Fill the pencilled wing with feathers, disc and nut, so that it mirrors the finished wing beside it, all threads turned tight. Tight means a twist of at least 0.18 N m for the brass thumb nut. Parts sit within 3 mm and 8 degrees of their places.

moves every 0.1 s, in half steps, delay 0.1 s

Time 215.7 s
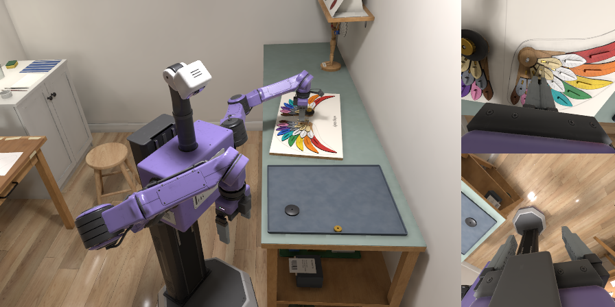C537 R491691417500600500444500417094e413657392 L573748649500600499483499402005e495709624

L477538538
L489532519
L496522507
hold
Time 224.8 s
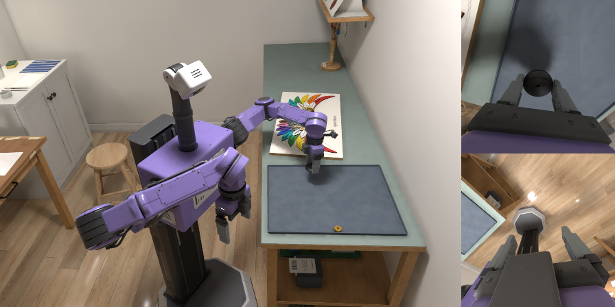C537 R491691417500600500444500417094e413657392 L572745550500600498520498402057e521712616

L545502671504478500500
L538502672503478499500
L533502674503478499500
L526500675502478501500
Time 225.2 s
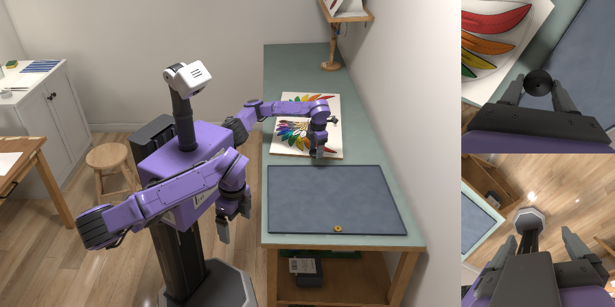C537 R491691417500600500444500417094e413657392 L580745576500600499531499405057e510714620

L519500676502480501500
L512500675502480501500
L505500676503480499500
L498500673503480499500
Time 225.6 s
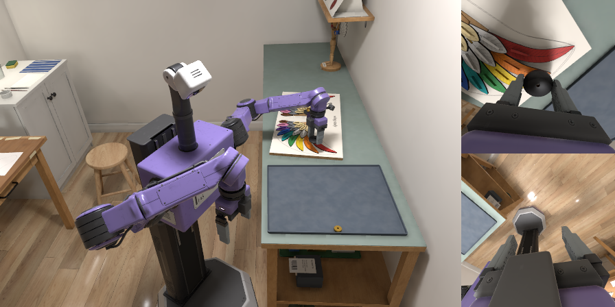C537 R491691417500600500444500417094e413657392 L583745603500600499541499409057e504713622

L492500667503480499500
L487500654503482499500
L485502640503484499500
L484502619503486499500
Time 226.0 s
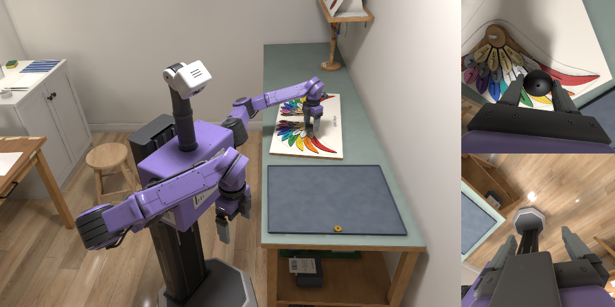C537 R491691417500600500444500417094e413657392 L582745630500600499551499414057e501712623

L483504599502488501500
L486504575502490501500
L489506555
L494504535
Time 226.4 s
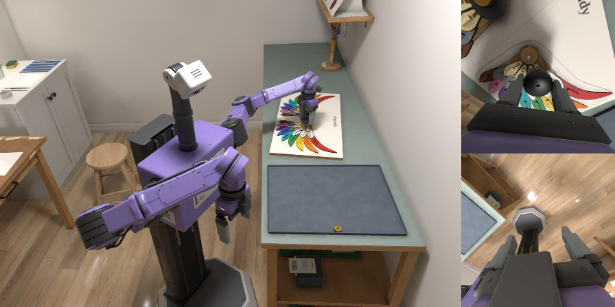C537 R491691417500600500444500417094e413657392 L580746642500600499556499417057e501711623

hold
hold
hold
hold
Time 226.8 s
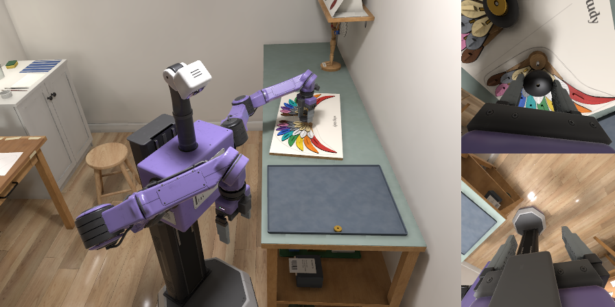C537 R491691417500600500444500417094e413657392 L579746646500600500557500418057e501710623

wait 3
L510502512
L523504522
L530510530
L530516530
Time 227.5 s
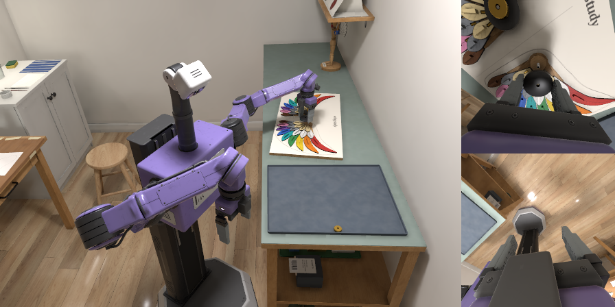C537 R490691417500600500444500417094e413657392 L581747648500600499557499418057e504710622

L522518524
L513516515
L507512508
L503506504
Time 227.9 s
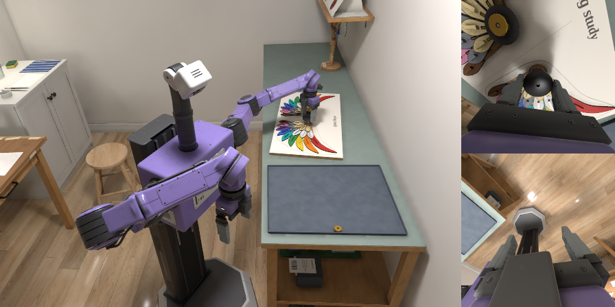C537 R491691417500600500444500417094e413657392 L585750651500600499557499418057e508710622

hold
hold
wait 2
L498502499
L498506499
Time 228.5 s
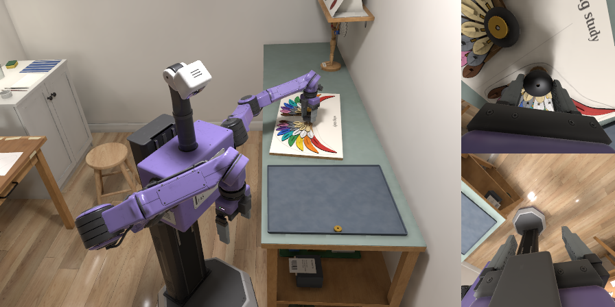C537 R491691417500600500444500417094e413657392 L585750651500600500557500418057e508710622

L501510498
L500510500
L500512500
L500512500
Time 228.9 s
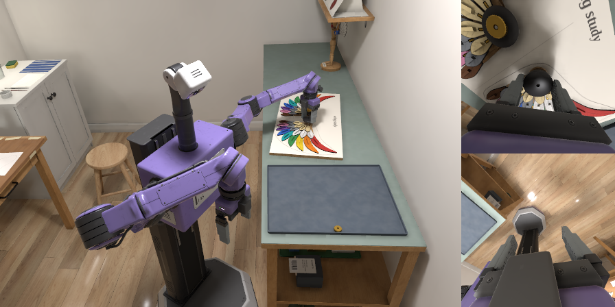C537 R491691417500600500444500417094e413657392 L585752651500600500557500418057e508710621

L500512500
L500512500
L500512500
L500512500
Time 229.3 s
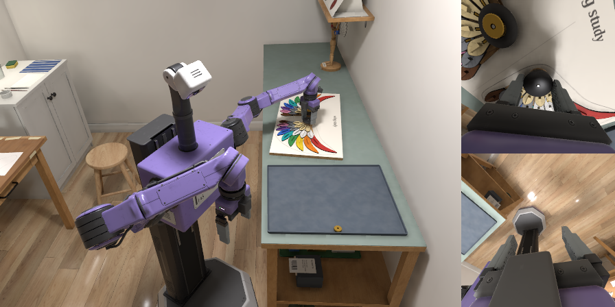C537 R491691417500600500444500417094e413657392 L585754651500600500557500418057e507711621

L498514499
L498514499
L498514499
L500510500
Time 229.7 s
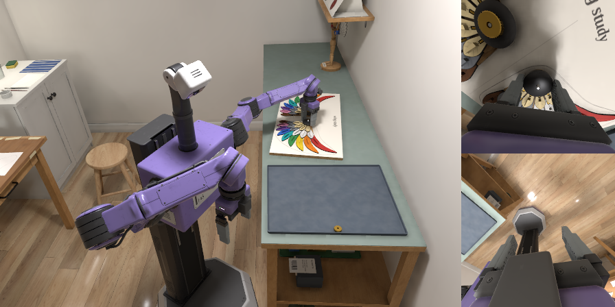C537 R491691417500600500444500417094e413657392 L585756651500600500557500418057e507712621

hold
hold
hold
L500504500500500500510
L500504500500500500508
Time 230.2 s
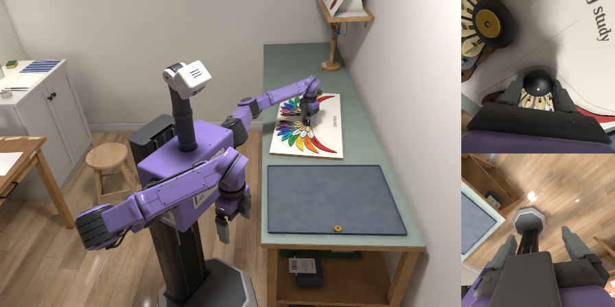C537 R490691417500600500444500417094e413657392 L585756651500600500557500418057e507712621

hold
hold
L500494500
L500476500
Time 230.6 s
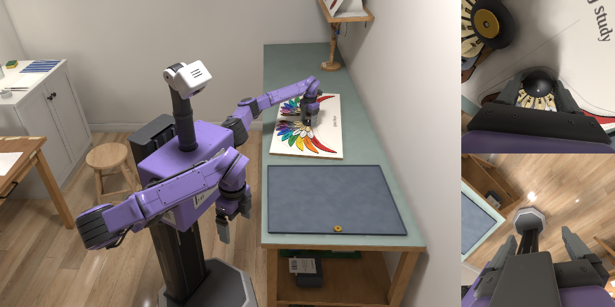C537 R491691417500600500444500417094e413657392 L585757651500600500557500418064e507713621

L499456493500498500500
L500444460500494500500
L498444417500488500500
L498456377500482500500
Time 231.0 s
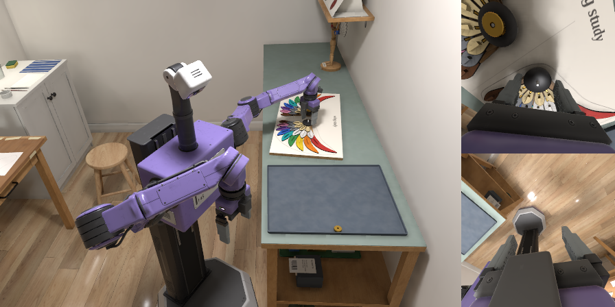C537 R491691417500600500444500417094e413656392 L585751649500600500558500418064e506711622

L497470352500478500500
L497484338500478500500
L497494334499476502500
L496498331499476502500
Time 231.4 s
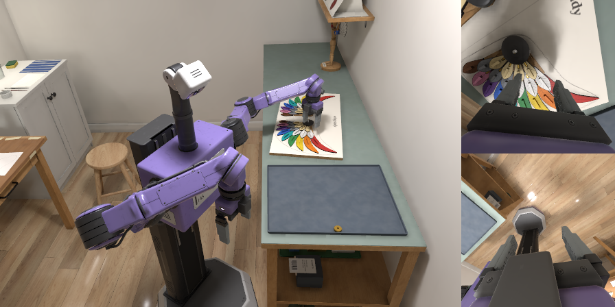C537 R491691417500600500444500417094e413656392 L584746624501600501568500426064e503713622

L497500329497476501500
L497500329497476501500
L497500329497476501500
L497500329499476502500
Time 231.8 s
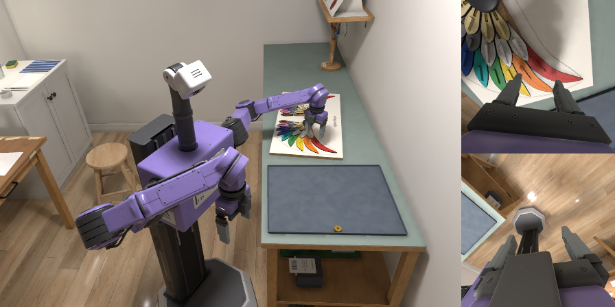C537 R491691417500600500444500417094e413656392 L584746601500600500576500434064e507716620

L497500329500476500500
L497498329500476500500
L495498328498476499500
L495498328498476499500
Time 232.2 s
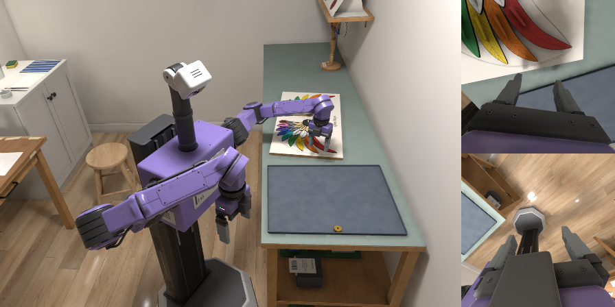C537 R491691417500600500444500417094e413656392 L583746571500600501584501446064e518716617

L497498329498476499500
L497498329498476499500
L497498332498474499500
L497498334498474499500e592346429
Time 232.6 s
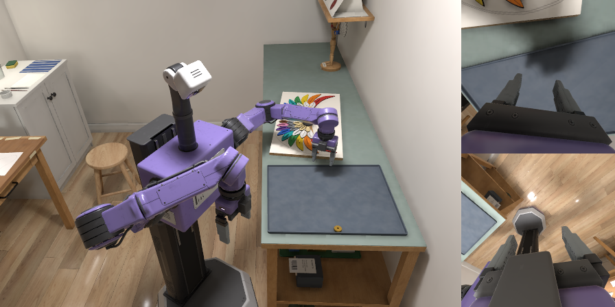C537 R491691417500600500444500417094e413656392 L583746545500600501590500456064e533706610

L498500335498472499500e587340409
L496500331497474501500
L496502327496474500500
L495502324496476500500
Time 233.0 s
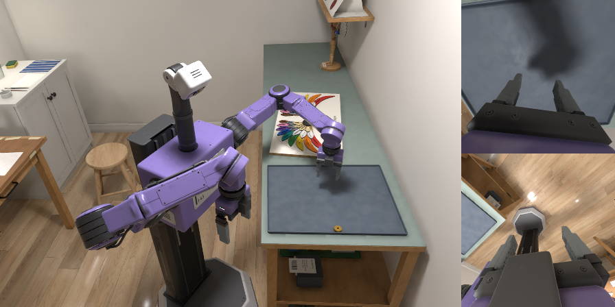C537 R491691417500600500444500417094e413657392 L583745520500600502595500470064e546682594

L495504324496476500500
L494504330496476500500
L494506339496478500500
L495508355496480500500
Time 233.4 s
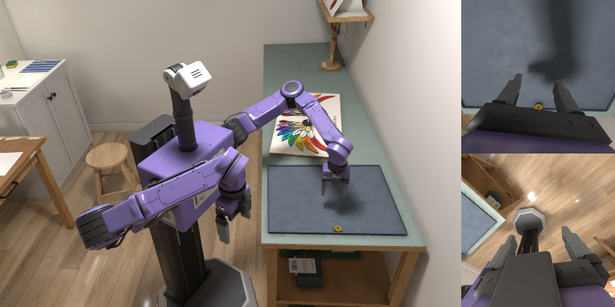C537 R491691417500600500444500417094e413657392 L582746494500600501598500482064e555674571

L497512374497482501500
L497516396497486501500
L498518417498488499500
L499522444
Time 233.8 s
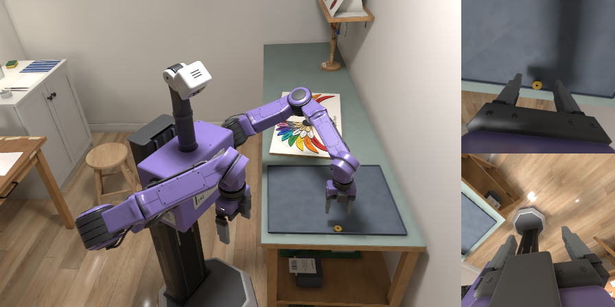C537 R491691417500600500444500417094e413657392 L581748478499600501599501490064e558674555

L501522467
hold
hold
hold
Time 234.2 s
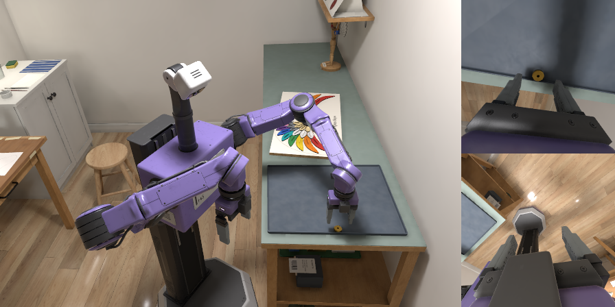C537 R491691417500600500444500417094e413657392 L581751473500600501600500492064e558676551

L500502500
hold
hold
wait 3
L499506502500500500474
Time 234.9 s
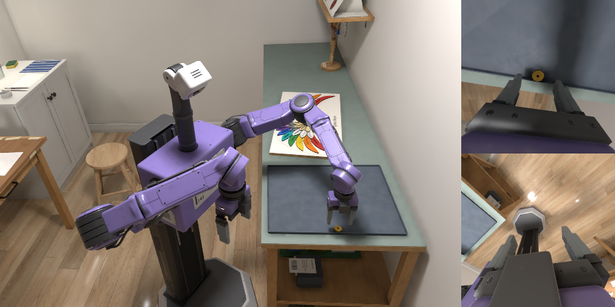C537 R491691417500600500444500417094e413657392 L581751473500600500600500492064e558676551

L499512502
L499524502
L499532502
L500540500
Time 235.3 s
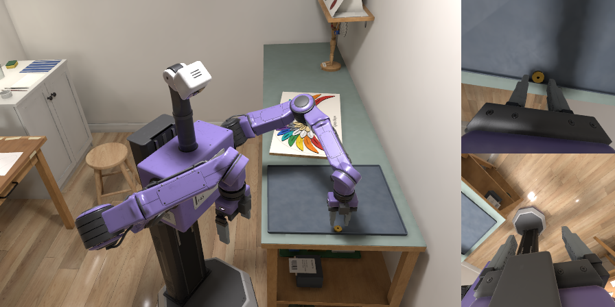C537 R491691417500600500444500417094e413657392 L581754473500600500600500492038e559677551

L500544500
L500542500
L500534500
L500524500
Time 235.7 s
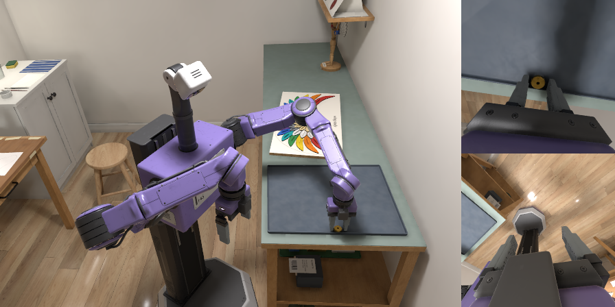C537 R491691417500600500444500417094e413657392 L581761473500600501600500492038e560680550

L500512500
hold
hold
hold
L500500500500500500462
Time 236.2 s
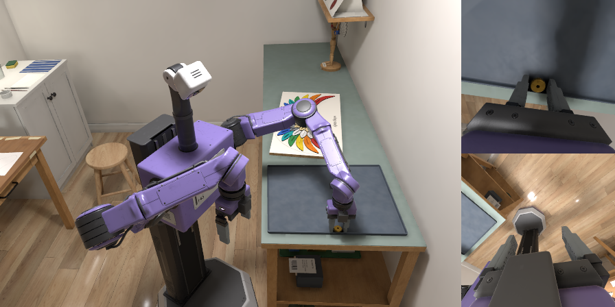C537 R491691417500600500444500417094e413657392 L581762473500600500600500492038e560681550

hold
hold
hold
L500488500
L500466500
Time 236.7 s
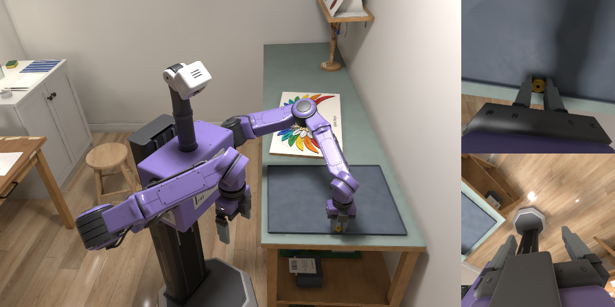C537 R491691417500600500444500417094e413657392 L581761473500600500600500492026e560681550

L500440518500494500500
L500416547500486500500
L501414585500474500500
L503428622499462502500
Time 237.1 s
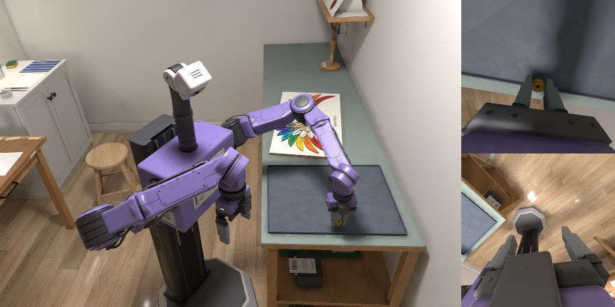C537 R491691417500600500444500417094e413657392 L581751478501600500600499498026e558676557

L504452647499454502500
L505474663499450502500
L503488668502448501500
L503496671502446501500
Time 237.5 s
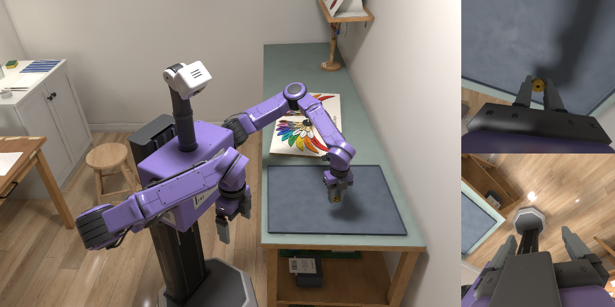C537 R491691417500600500444500417094e413657392 L583745502500600499597500523026e553676580

L502498670502446501500
L502500670502446501500
L502502670502446501500
L502504670502446501500
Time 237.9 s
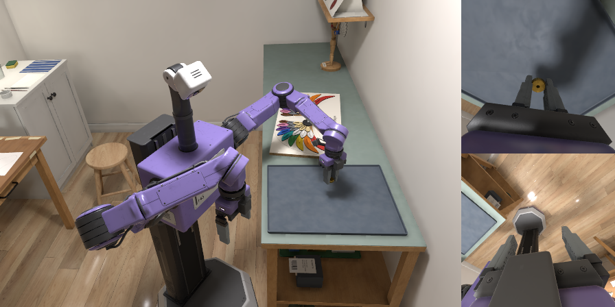C537 R491691417500600500444500417094e413657392 L584744529501600499587500549026e541690602

L501506667501446503500e413658573
L501506667501446503500
L502504670503444504500
L502502674504444502500
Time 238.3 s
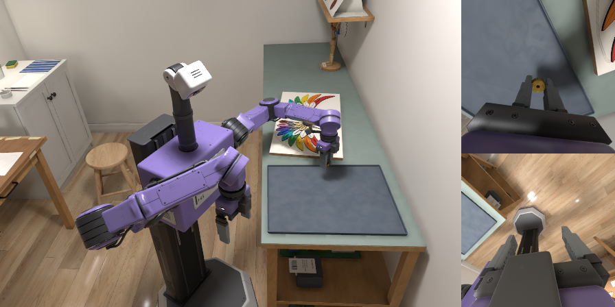C537 R491691417500600500444500417094e413657392 L585745554501600498570501571026e528713612

L501502676504444502500
L503502677504444502500
L503500677504444502500
L503500675502446501500
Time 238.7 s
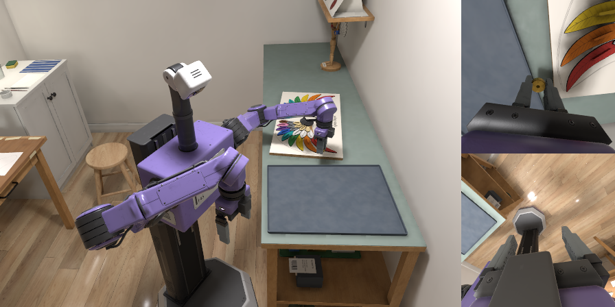C537 R491691417500600500444500417094e413657392 L585745580500600499546501589026e515720617

L503500675502446501500
L503500675502446501500
L503500675503446499500
L503500675503444499500
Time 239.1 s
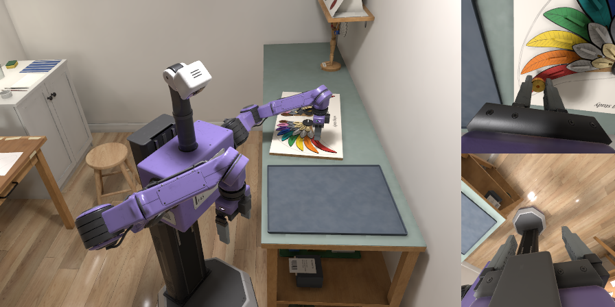C537 R491691417500600500444500417094e413657392 L586745607500600499519501598026e509720619

L503500673503446499500
L502500665502448501500
L501500652504452502500
L502502637504458502500
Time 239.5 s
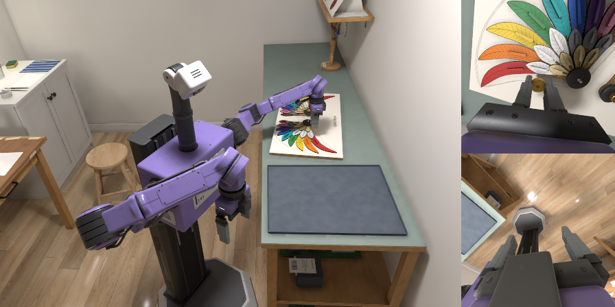C537 R491691417500600500444500417094e413657392 L587745632500600499492501600026e509718619

L501502616502464501500
L502504597503470499500
L502504574503476499500
L500506555503482499500
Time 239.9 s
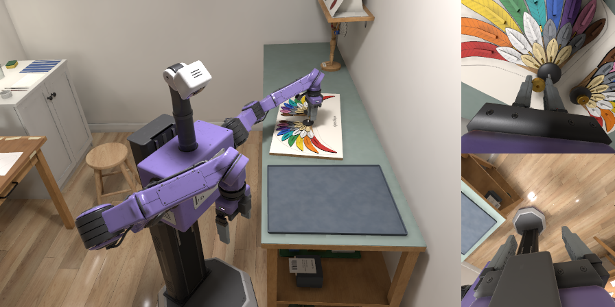C537 R491691417500600500444500417094e413657392 L588746649500600499473501596026e513716619

L500504536
hold
hold
hold
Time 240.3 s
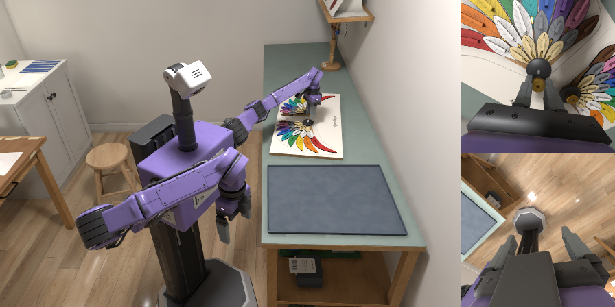C537 R491691417500600500444500417094e413657392 L588746653500600500470500595026e515715618

hold
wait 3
L487504494
L478510489
L477516489
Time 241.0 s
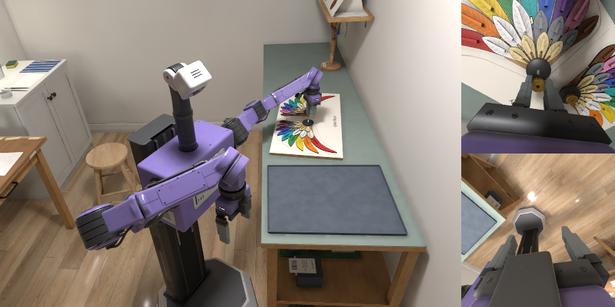C537 R491691417500600500444500417094e413657392 L586747652500600500470500595026e513716619

L482518491
L491514496
hold
L498504499
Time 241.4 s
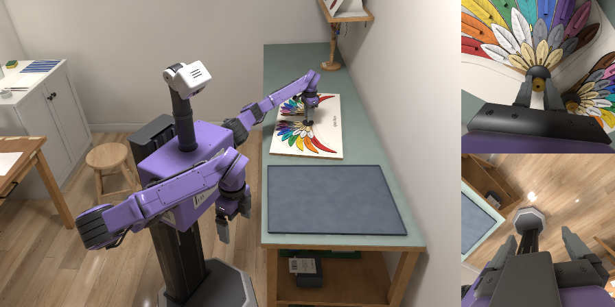C537 R491691417500600500444500417094e413657392 L585749651500600500470500595026e511719619

hold
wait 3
L500500500
L500502500
L500506500
